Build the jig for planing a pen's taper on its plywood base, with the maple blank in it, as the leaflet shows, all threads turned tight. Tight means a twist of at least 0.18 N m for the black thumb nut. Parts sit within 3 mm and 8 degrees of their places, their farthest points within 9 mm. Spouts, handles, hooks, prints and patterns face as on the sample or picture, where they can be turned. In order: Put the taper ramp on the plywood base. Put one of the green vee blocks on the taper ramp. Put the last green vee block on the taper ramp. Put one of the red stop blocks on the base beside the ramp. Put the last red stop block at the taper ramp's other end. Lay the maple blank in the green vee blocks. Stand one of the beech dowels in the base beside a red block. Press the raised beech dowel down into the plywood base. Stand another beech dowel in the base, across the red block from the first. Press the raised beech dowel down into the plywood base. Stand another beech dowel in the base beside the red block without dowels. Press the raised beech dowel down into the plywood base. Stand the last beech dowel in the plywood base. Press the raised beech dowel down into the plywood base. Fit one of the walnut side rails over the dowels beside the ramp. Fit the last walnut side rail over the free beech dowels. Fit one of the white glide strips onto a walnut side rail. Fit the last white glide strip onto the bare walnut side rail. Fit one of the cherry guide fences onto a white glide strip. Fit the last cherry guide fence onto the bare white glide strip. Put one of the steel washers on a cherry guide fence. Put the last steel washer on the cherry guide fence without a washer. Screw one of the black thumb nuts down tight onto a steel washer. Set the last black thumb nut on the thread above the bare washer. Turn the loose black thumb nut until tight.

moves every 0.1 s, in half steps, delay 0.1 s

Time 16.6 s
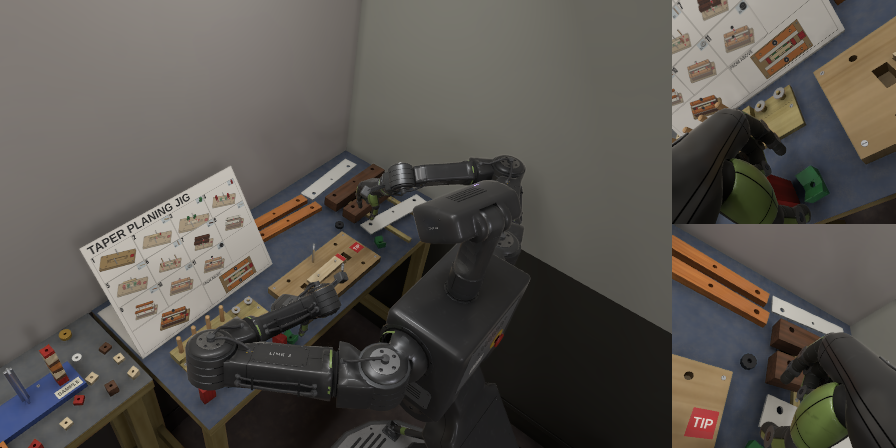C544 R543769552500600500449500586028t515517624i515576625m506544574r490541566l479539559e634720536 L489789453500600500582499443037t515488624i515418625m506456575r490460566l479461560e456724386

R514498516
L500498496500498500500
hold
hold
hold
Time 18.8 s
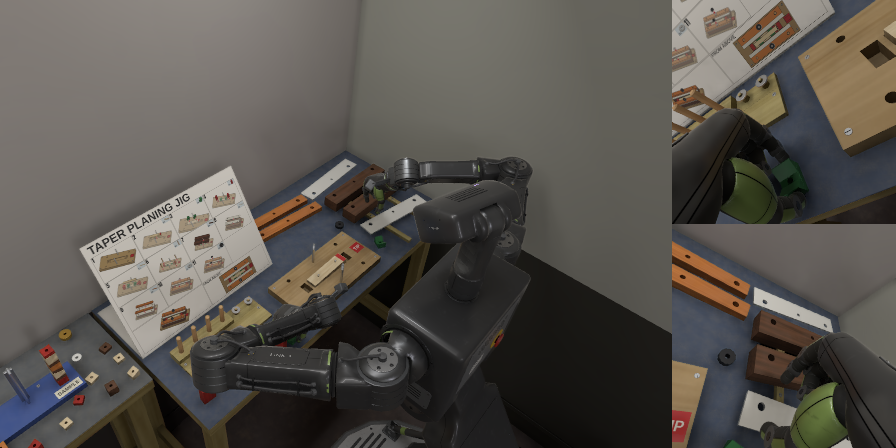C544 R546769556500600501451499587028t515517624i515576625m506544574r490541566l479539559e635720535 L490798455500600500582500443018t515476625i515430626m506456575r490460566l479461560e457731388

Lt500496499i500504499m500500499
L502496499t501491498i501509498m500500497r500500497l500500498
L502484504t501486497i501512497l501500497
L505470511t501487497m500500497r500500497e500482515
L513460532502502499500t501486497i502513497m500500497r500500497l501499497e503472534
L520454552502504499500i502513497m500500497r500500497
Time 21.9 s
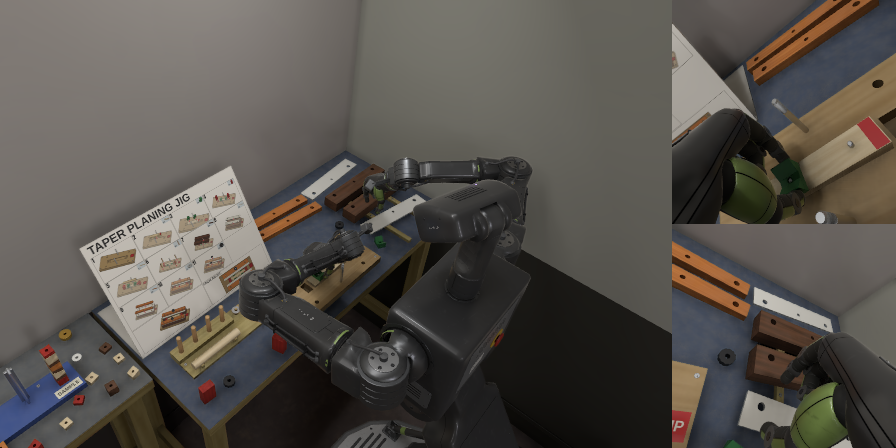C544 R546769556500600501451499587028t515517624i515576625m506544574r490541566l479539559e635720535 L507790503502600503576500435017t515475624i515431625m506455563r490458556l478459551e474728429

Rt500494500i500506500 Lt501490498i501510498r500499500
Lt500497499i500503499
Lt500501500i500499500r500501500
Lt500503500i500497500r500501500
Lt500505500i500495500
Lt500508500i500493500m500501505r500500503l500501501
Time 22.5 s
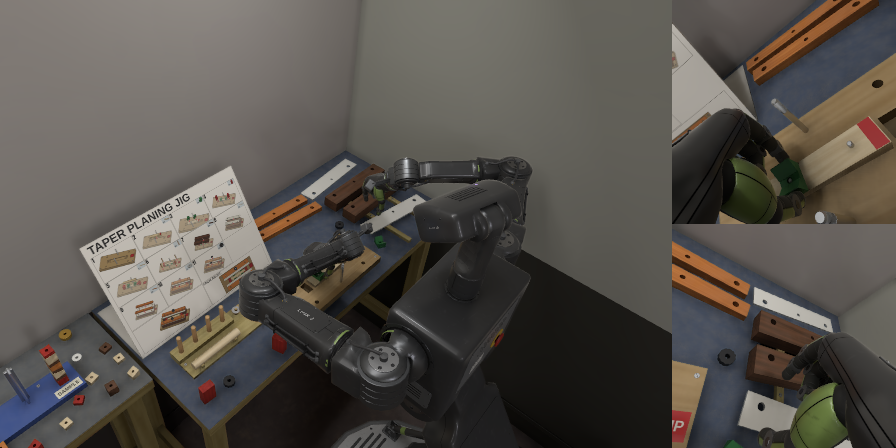C544 R546769556500600501451499587036t515512624i515582625m506544574r490541566l479539559e635720535 L507790503502600503576500435020t515477625i515429625m506455563r490458556l478459551e474728429

Lt500505500i500495500m500500506r500501504l501502505
Li500498500m500500506r500501508l500501504
Lm500500506l500501503
Lm500501505l500500502
R502496495500502500500 L498494496m500501504r500500502
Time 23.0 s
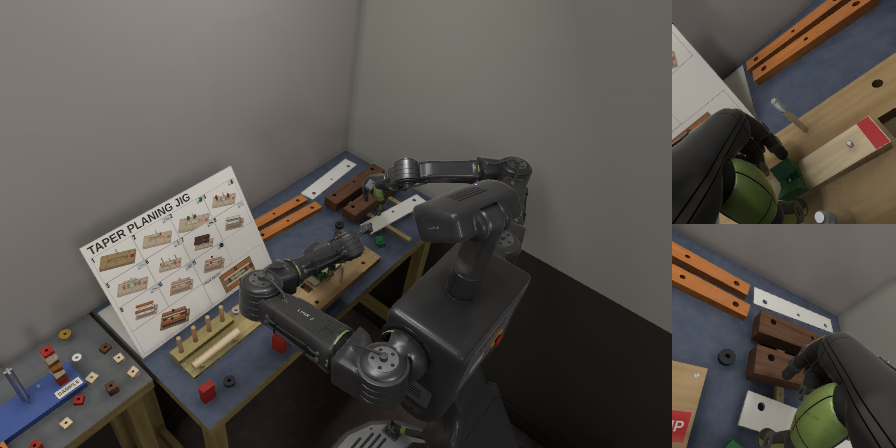C544 R546769556500600501451499587036t515512624i515582625m506544574r490541566l479539559e635720535 L507790503502600503576500435028t515483624i515424625m506456571r491460564l478460556e474728429

R513496485500506500500 L497478495l501500502e497484499
R526502475500510500500 L495458489500496500500e494470496
R533522467502512499500 L478450462500484500500l500500502
R533546467502514499500 L458454434500474500500
R525564473500510500500 L448456421500468500500
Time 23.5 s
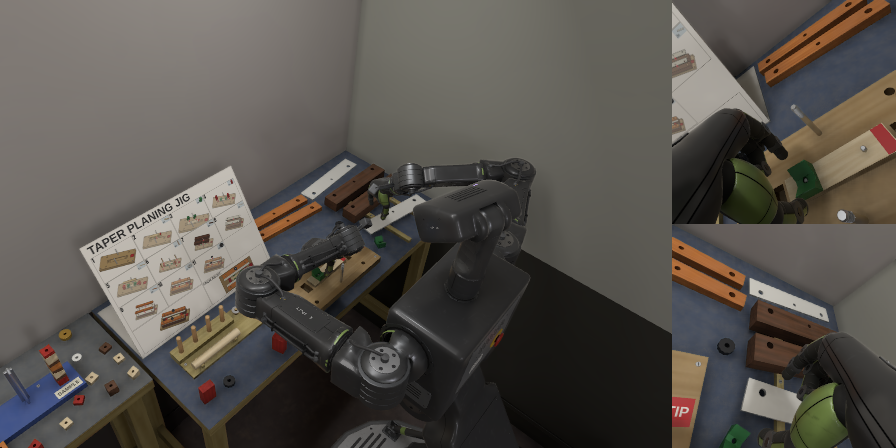C544 R551773551500600501459499591036t515512624i515582625m506544574r490541566l479539559e639722534 L504782498502600503581500441028t515483624i515424625m506456574r491460565l479461558e470723424

R516572482500506500500 L443456416498464501500l500500501e467476449
R508560489500504500500 L444458418498462501500e472472449
R504542494 L446462417498462501500e476462447
R503520496 L445472415498464501500e477446440
L442480414496464500500e482432438
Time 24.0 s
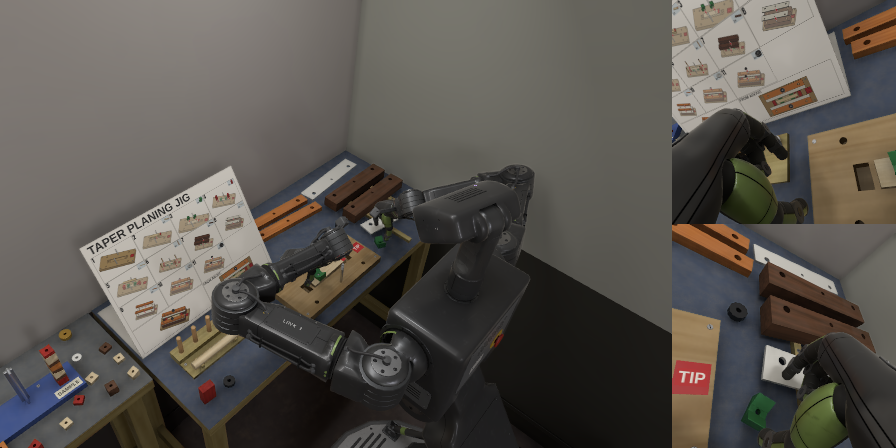C544 R554788547500600501463499593036t515512624i515582625m506544574r490541566l479539559e639725533 L490772478501600504595501469028t515483624i515424625m506456574r491460565l478461559e463716411

L442490412497462499500e489444439
R501498497 L444498413498462501500e488468437
L445498415498462501500e489474434
L443498416497462499500e489484430
L443498416497464499500e492494426
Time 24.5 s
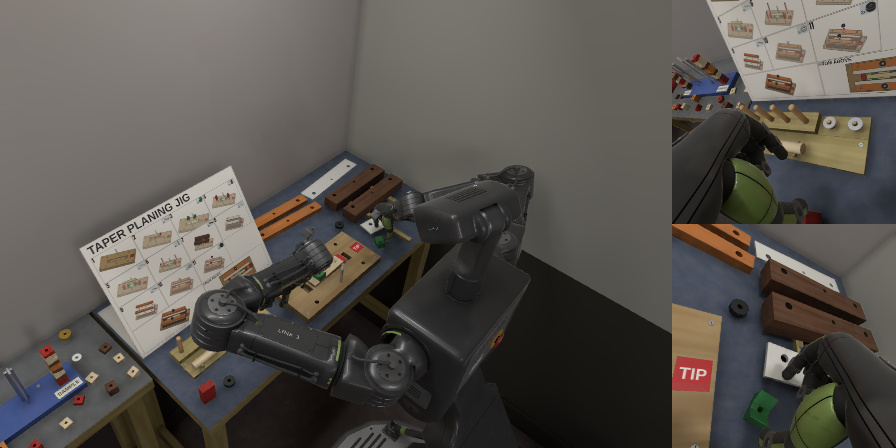C544 R555789547500600501463499593036t515512624i515582625m506544574r490541566l479539559e640725533 L473769453499600502600500508028t515483624i515424625m506456574r491460565l478461559e458703389

L442498414498464501500
L444498413498464501500e500498425
L445498415498464501500e506490431
L444498418498462501500e506498429
L444500418499462498500e509510430
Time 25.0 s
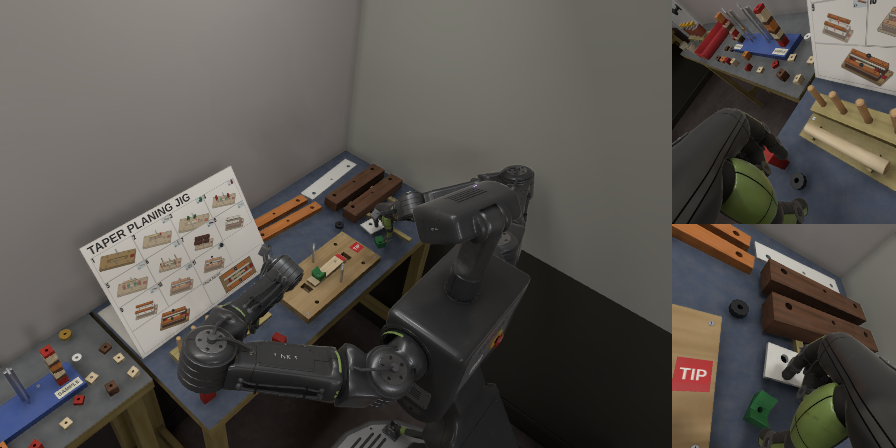C544 R555789547500600501463499593036t515512624i515582625m506544574r490541566l479539559e640725533 L458769432499600501592500538028t515483624i515424625m506456574r491460565l478461559e458702371

L447500419499466498500e512514431
L450498426498468501500
L461498441498474501500
L474498459500482500500
L488498479500492500500
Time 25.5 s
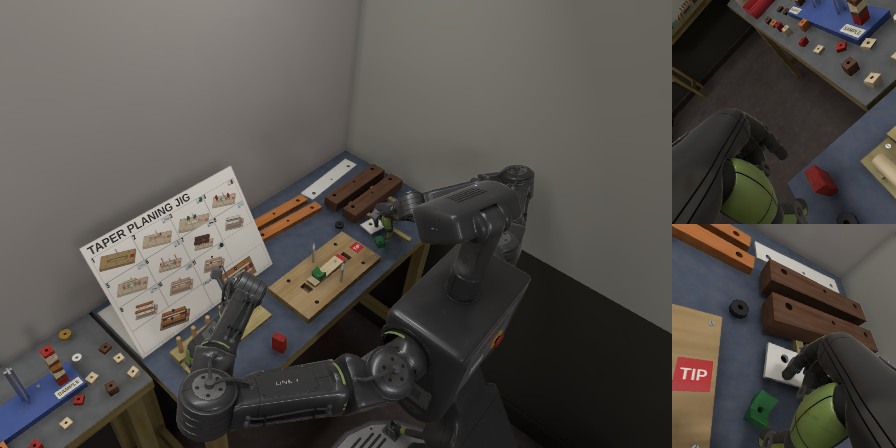C544 R555789547500600501463499593036t515512624i515582625m506544574r490541566l479539559e640725533 L444769410500600500575500566028t515483624i515424625m506456574r491460565l478461559e461706352

hold
hold
hold
hold
hold
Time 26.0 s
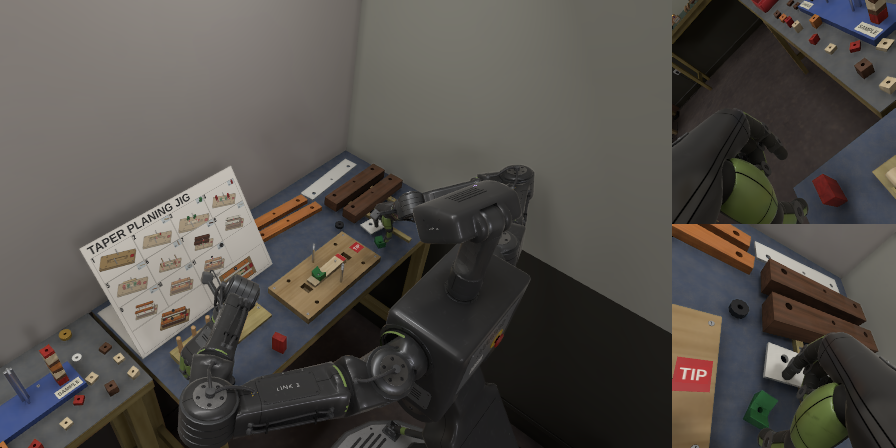C544 R555789547500600501463499593036t515512624i515582625m506544574r490541566l479539559e639725533 L443769409500600500574500568028t515483624i515424625m506456574r491460565l478461559e462707351

R502498499
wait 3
R503516501500502500500t500506500i500495500
R503534501
R502540499i500495500
R502536499t500504500i500495500
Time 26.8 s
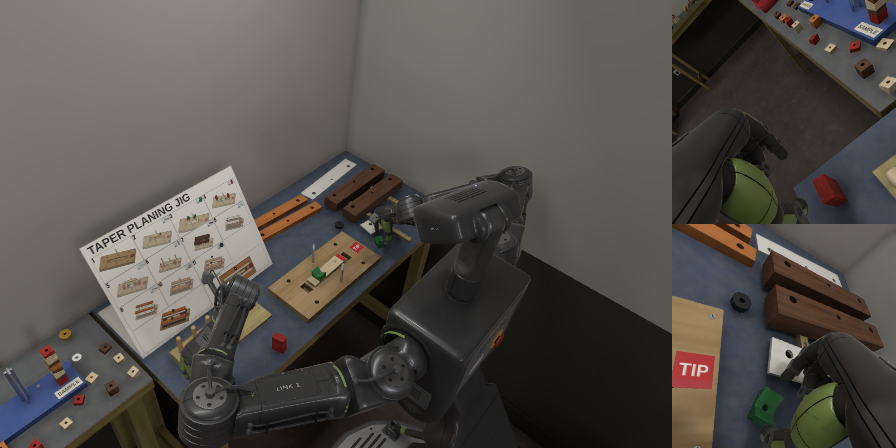C544 R555795548500600501463499593029t515517624i515577625m506544574r490541566l479539559e638727534 L443769409500600500574500568028t515483624i515424625m506456574r491460565l478461559e462707351

R502522499t500503500i500495500
R501504497500500500500t500503500i500495500
Rt500503500i500495500
Rt500503500i500495500
R502498499t500504500i500495500
